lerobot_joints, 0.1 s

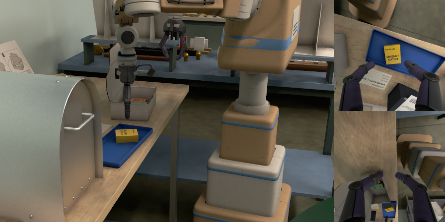R joints 106 22 -104 110 -69 11 -1, 358 -128 176, 0 14 -99, -100 0 0, 28, tips 0 -23 146, 0 22 147. L joints 100 53 -113 115 -73 -2 86, 339 346 103, 1 0 -100, -43 90 -1, 69, tips 0 43 146, 0 -42 147. Torso joints 535. Base. Camera -248 1589 580, 32 -89 -33, -94 -35 2
{"right_j1.pos": 106.2, "right_j2.pos": 21.8, "right_j3.pos": -104.0, "right_j4.pos": 109.7, "right_j5.pos": -69.3, "right_j6.pos": 10.7, "right_j7.pos": -1.3, "right_grip.pos": 22, "right_thumb_x.pos": 0.0, "right_thumb_y.pos": -22.7, "right_thumb_z.pos": 145.9, "right_index_x.pos": 0.0, "right_index_y.pos": 21.7, "right_index_z.pos": 146.6, "left_j1.pos": 99.9, "left_j2.pos": 53.5, "left_j3.pos": -113.2, "left_j4.pos": 114.8, "left_j5.pos": -72.9, "left_j6.pos": -2.0, "left_j7.pos": 85.5, "left_grip.pos": 55, "left_thumb_x.pos": 0.0, "left_thumb_y.pos": 42.9, "left_thumb_z.pos": 146.1, "left_index_x.pos": 0.0, "left_index_y.pos": -42.4, "left_index_z.pos": 146.8, "t1.pos": 534.9, "forward.pos": 0.0, "left.pos": 0.0, "turn_left.pos": 0.0}

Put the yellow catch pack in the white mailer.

{"right_j1.pos": 105.9, "right_j2.pos": 21.8, "right_j3.pos": -104.2, "right_j4.pos": 109.5, "right_j5.pos": -69.1, "right_j6.pos": 10.5, "right_j7.pos": -1.6, "right_grip.pos": 22, "right_thumb_x.pos": 0.0, "right_thumb_y.pos": -22.5, "right_thumb_z.pos": 146.4, "right_index_x.pos": 0.0, "right_index_y.pos": 21.7, "right_index_z.pos": 147.2, "left_j1.pos": 99.6, "left_j2.pos": 55.0, "left_j3.pos": -113.6, "left_j4.pos": 114.2, "left_j5.pos": -73.1, "left_j6.pos": -2.2, "left_j7.pos": 86.9, "left_grip.pos": 55, "left_thumb_x.pos": 0.0, "left_thumb_y.pos": 42.9, "left_thumb_z.pos": 145.4, "left_index_x.pos": 0.0, "left_index_y.pos": -42.6, "left_index_z.pos": 146.9, "t1.pos": 536.4, "forward.pos": 0.2, "left.pos": 0.0, "turn_left.pos": 0.0}
